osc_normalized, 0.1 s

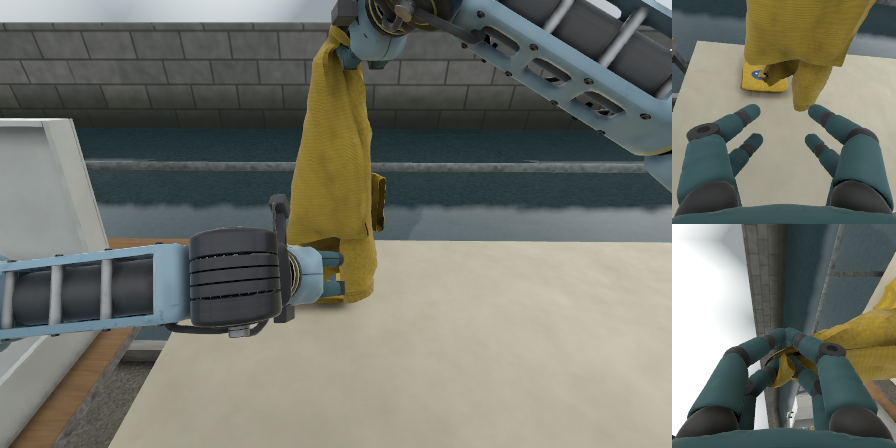R 650 -27 599, 94 22 -26, -25 -5 -97, 0, tips 19 -3 131, 19 6 133, -19 8 134, -19 -6 132. L 497 41 309, 75 -16 -64, -9 -99 14, 49, tips 19 33 131, 19 -32 131, -19 -32 131, -19 33 131. Base. Head 0 32. Camera 144 0 615, 85 0 -53, 0 -100 0

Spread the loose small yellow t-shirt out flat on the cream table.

[0.012, 0.011, 0.001, -0.001, 0.001, -0.014, 1.00, 0.000, 0.000, 0.000, 0.000, 0.000, 0.000, 0.000, 0.000, 0.000, 0.000, 0.000, 0.000, 0.002, -0.007, 0.004, 0.018, -0.015, 0.002, 0.11, 0.000, 0.000, 0.000, 0.000, 0.000, 0.000, 0.000, 0.000, 0.000, 0.000, 0.000, 0.000, 0.000, 0.000, 0.000, 0.000, 0.000]
